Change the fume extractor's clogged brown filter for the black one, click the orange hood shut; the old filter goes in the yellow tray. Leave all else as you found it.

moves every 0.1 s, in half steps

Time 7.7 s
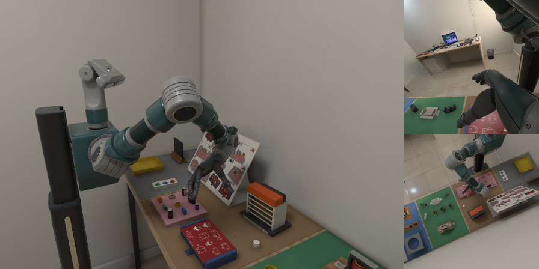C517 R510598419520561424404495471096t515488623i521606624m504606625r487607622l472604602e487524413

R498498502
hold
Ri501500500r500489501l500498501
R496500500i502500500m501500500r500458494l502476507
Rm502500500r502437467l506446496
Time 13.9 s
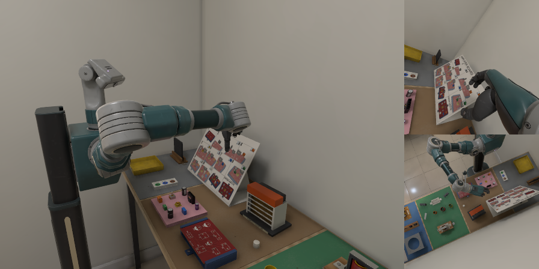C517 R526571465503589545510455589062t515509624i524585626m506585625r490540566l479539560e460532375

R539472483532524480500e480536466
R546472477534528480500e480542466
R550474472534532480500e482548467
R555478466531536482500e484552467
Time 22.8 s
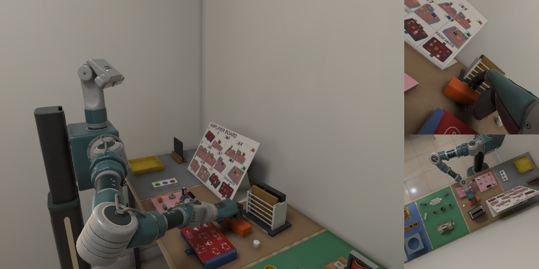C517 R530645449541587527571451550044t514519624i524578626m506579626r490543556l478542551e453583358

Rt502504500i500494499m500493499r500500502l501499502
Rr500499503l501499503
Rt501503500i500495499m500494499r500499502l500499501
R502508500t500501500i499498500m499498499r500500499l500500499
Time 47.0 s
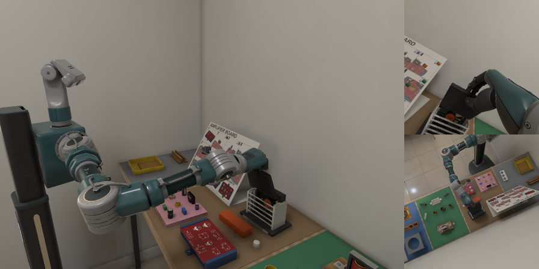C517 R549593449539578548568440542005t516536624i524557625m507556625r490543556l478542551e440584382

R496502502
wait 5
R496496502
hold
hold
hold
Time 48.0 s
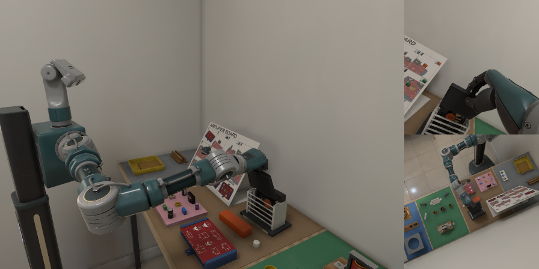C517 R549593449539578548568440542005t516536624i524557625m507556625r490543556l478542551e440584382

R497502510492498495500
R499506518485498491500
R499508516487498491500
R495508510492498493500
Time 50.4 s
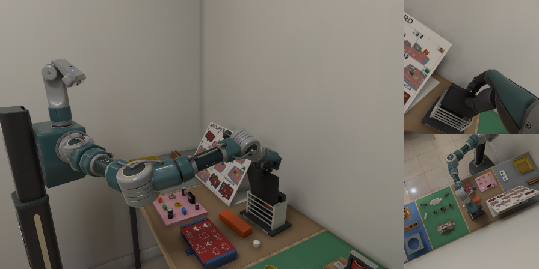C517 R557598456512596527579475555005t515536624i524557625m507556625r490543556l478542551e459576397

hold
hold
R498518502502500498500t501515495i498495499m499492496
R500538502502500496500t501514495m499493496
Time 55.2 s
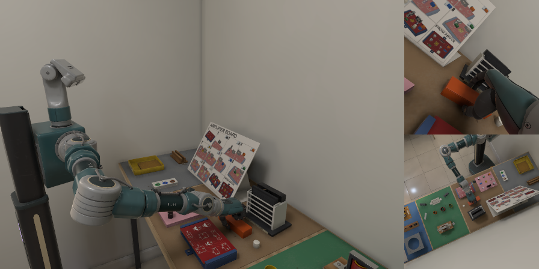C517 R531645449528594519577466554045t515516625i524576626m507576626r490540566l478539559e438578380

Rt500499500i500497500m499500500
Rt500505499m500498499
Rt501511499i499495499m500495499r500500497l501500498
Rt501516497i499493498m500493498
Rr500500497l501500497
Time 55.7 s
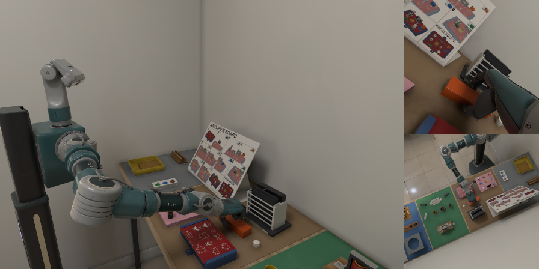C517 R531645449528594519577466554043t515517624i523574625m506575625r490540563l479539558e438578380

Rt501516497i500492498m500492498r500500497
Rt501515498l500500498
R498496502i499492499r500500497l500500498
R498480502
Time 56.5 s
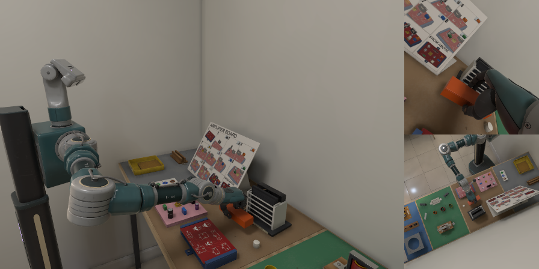C517 R532632449528594519577466554042t515517624i523573625m507574625r490541557l478541553e435577378

R518394507
R537400513r499501499l500501499
R555412518498502500500
R573434521
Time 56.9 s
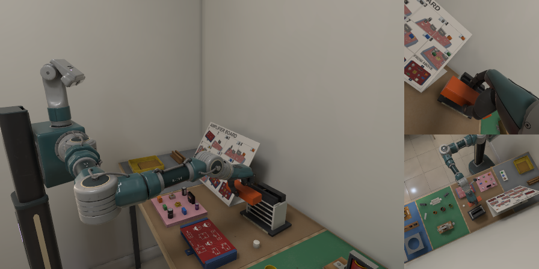C517 R540611452527594519577467554042t516517624i523574625m507574625r490542556l478542551e441577382

R580454524
R572478523500502500500
R557496518
R531512508
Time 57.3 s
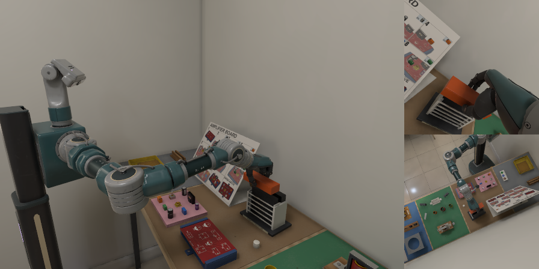C517 R556605457526595519578468554042t516517624i523574625m507574625r490542556l478542551e454577392

R510520503
R498520500
R496514500
R498506502500500498500
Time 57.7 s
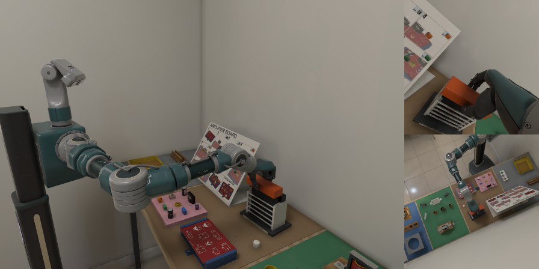C517 R558610457527594518578467553042t516517624i523574625m507574625r490542556l478542551e455577393

R498502502
Rt500516497i500493499r500501500
hold
hold
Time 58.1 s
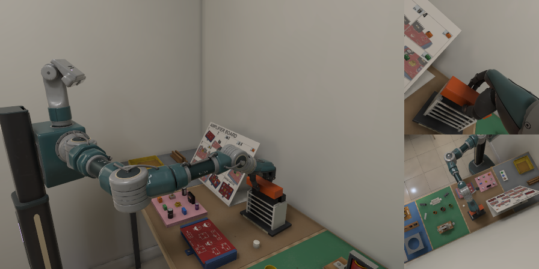C517 R558610457528594518578467553042t515517624i524574625m507574625r490543556l478542551e455577393

R500508504494500502500
R502516506488498503500
R500522506490498501500
R496522504494498498500
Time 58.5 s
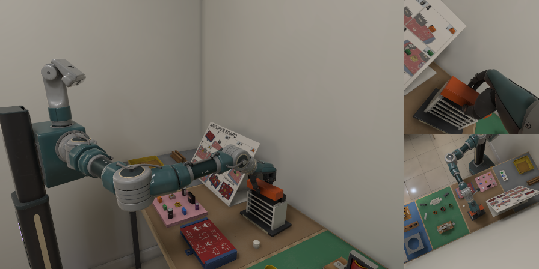C517 R559614458526596513578471556042t515517624i524574625m507574625r490543556l478542551e456577395

R494520502496500498500
R496516500
R500510498
R502502496
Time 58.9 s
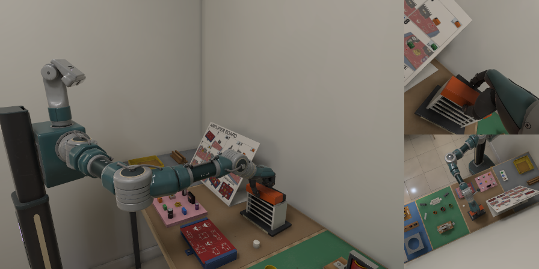C517 R559618458527596512577471556042t515517624i524574625m507574625r490543556l478542551e456578395

R500502496504500502500
R498504496506500504500t501512498i499495499m500495499
R498504498506500504500t500504500i500498500m500498500
R498504500t500499500i500501500m500501500
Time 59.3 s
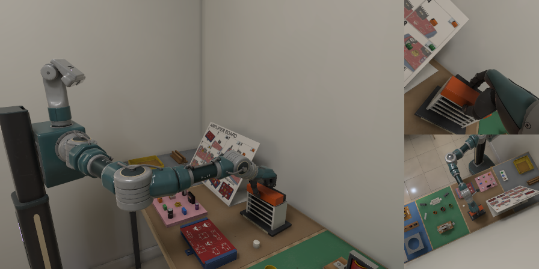C517 R559618457525596515578471555043t515516624i524574625m507574625r490543556l478542551e456578395

Rt500499500
R496504502500500502500t500499500i500502500m500502500
Rt500498500i500503500m500503500
Rt500496500i500506500m500506501r500499501l500499501
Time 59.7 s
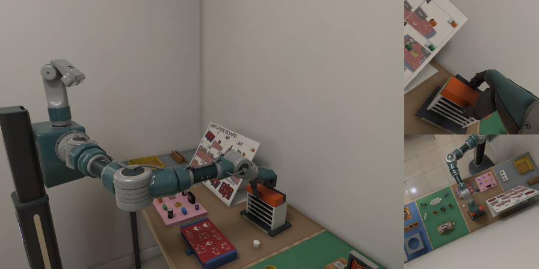C517 R559618457525596516578471555047t515514625i524576625m507576624r490543556l478542551e456578395

Rt500497500i500507500m500507501r500498504l500500503
Rt500499500i499504500m499506501r500499503l500499504
R496500502m499504501r500499507
R492488499i500499500l501498504
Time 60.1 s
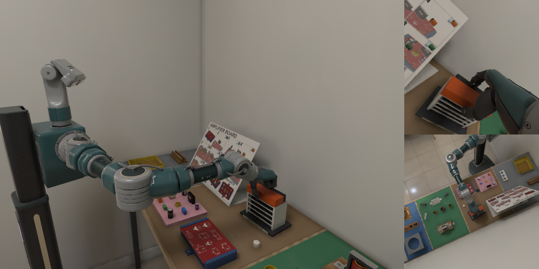C517 R559618457524596516578471555056t515512625i524582625m506582625r490541561l478541555e456578395

R488476495
R479478488m500499500r500500502l501499503
R469490482502500498500m500498500
R467498482r500500501
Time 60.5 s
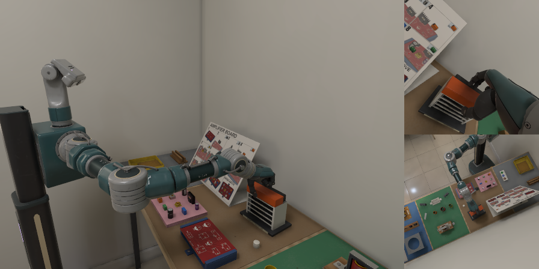C517 R555615455525596516578471555055t515512625i524581625m506583626r490540566l479539559e453577391

R471500484502502498500l500500501
R481500491
hold
R496498500
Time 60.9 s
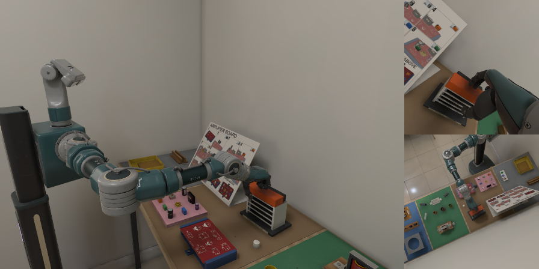C517 R552615452526595517578469554055t515512625i524581625m506582626r490540566l478539560e449577388

R496498502
hold
hold
R496506500
R496516500
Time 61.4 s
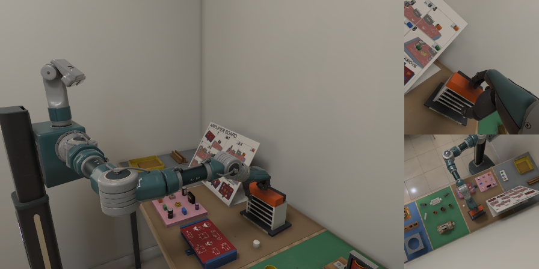C517 R551616452526595517578469554055t515512625i524581625m506582626r490540566l478539560e449576388

R498518502
R496516502
R498522502m501499500
R498526502
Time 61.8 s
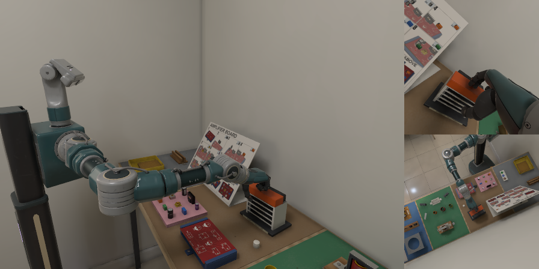C517 R551617452528594518578467554056t515512625i524582625m506583625r490540566l478539560e449576388

R498530502
R498534502i499499500m500497501
Rm500496501
hold
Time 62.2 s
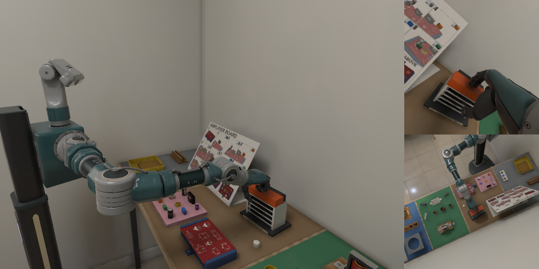C517 R551618452529594519577465553057t515512625i524583625m506584624r490540566l478539560e448576387

Rm501494502
Ri499497501
R500528504m501493502
R500510504
R500494504i499497500m500493501
R505486508
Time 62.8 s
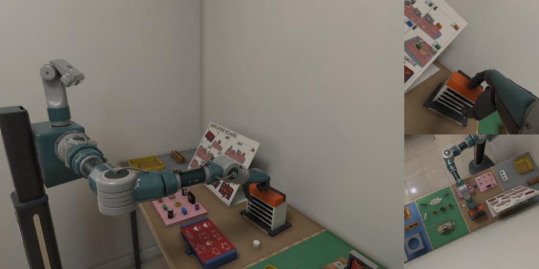C517 R552617452527594518578467554054t515512625i523580626m507582626r490540566l478539560e449576388

R513482515500498502500t500499500i500502500m500496500
R524486522502500498500m500500499
R530496524502500496500t500503500i501496500m500495500
R523510520t500505500m500494500
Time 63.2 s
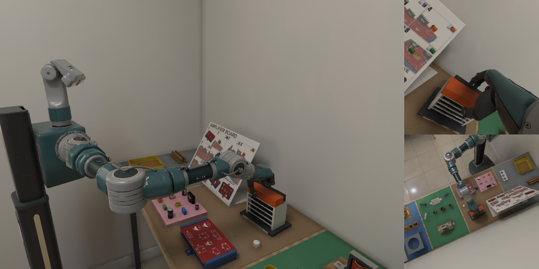C517 R557615456527594519577467554052t515512625i523580626m507577626r490540566l478539560e454577392

R509516509t500505500m500494500
R500510502t500505500i500493500m500494500
Rt500500499m500499500
Ri500493499
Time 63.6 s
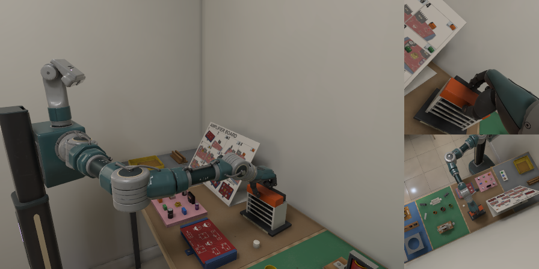C517 R559617457528594519577466554042t515516624i524573626m507572626r490540566l478539560e455577393

Rt500503500i500497499m500496499
Rt500509500i499496499m499494499r500500498l501500499
R494504500t500510499r500500497l501500497
R494502500r500500497
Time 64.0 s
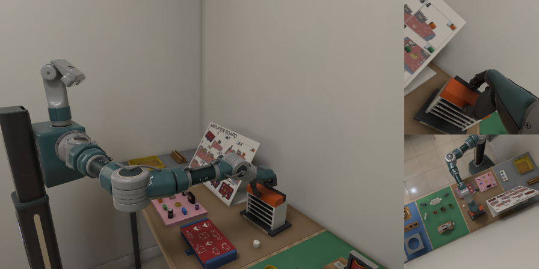C517 R559617457528594519577466554040t515516624i524572626m506571626r490540564l479539558e455577393

R496500500t501508499m500495498r500500497l500500497
R496498500m500494498
R496496500r500501498l500501498
hold
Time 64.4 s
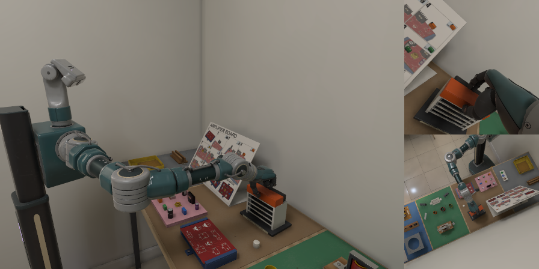C517 R559617457528594519577466554040t515516624i524571626m506571625r490541561l479540555e455577393

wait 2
R496498502t500508499i500496499r500501499
Rt500509499i500496499m500494499l500500499
Rt500511499r500501498l500501498
Rt500508499m500495499
R498498502t500503499i500500501m500498499r500499500l500500501
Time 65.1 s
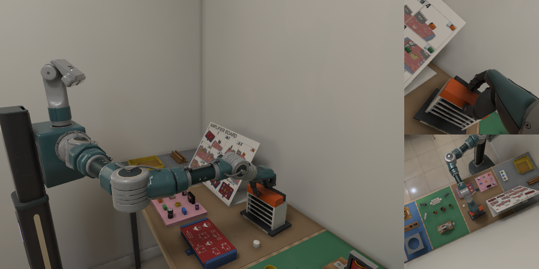C517 R559617457528594519577466554036t515517624i524568625m506570626r490542559l478541553e455577393

R498496502t500499500i500502501m500501500r500499501
Rt500498500i500503500m500502500r500500501
R496492502t500498500i500504500m500503500
R496480502t500498500i500504500m500503500
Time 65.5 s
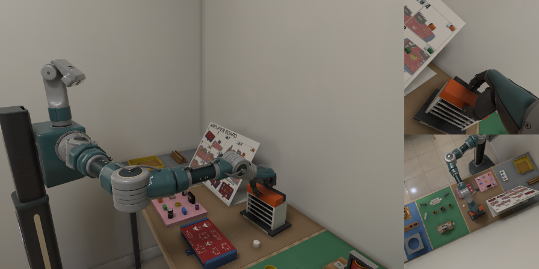C517 R559616457528594519577467554042t515515624i524571625m506572625r490542560l478540554e455577393

R494464500t500495500i500507500m500507500r500500501l500499501
R486452495t500490500i500513500m500513500r500499503l500500502
R477446488t500489500i500515500m500515500r500499504l500500502
R456452477502500498500t500494500r500498503e468502468
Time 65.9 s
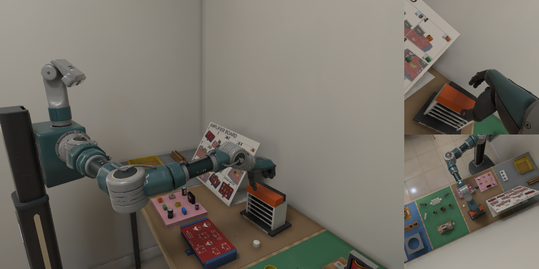C517 R556606456528594519577466554067t515504624i524586625m506587626r490541563l478540556e453577392

R434458465r500500502l500500502e447506454
R419464456502500498500r500500502e434506447
R415464458502500496500e428502448
R428472465l501499502e439502459
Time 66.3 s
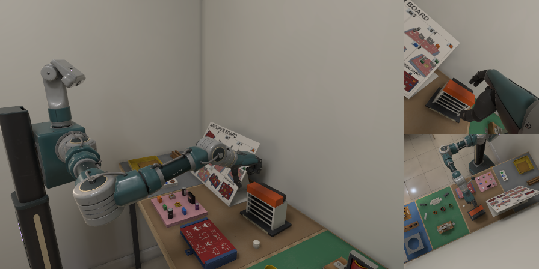C517 R539598446531593520576463553070t515504624i524589625m506589625r490540566l478540558e439578381

R450480476e458506477
R473490488
R490496497
hold
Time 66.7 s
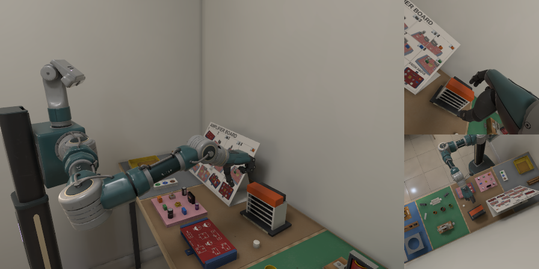C517 R535596443531593520576463553070t515504624i524589625m506589625r490540566l479539560e433578377

hold
hold
hold
hold
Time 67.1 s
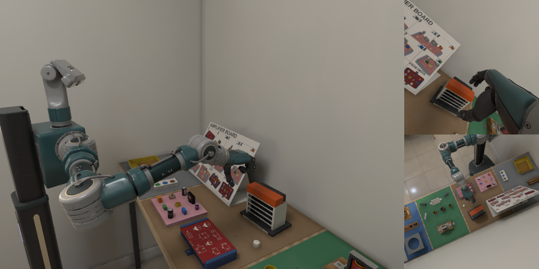C517 R535596444530593520576463553070t515504624i524589625m506589625r490540566l479539560e433578378

hold
hold
hold
hold
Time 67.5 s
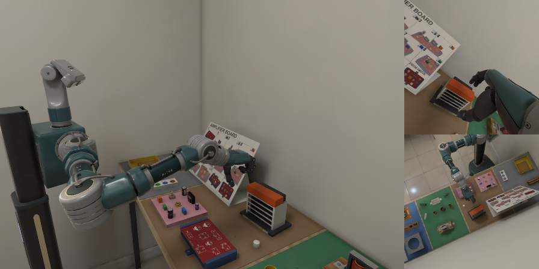C517 R535596444530593520576463553070t515504624i524589625m506589625r490540566l479539560e433578378

done
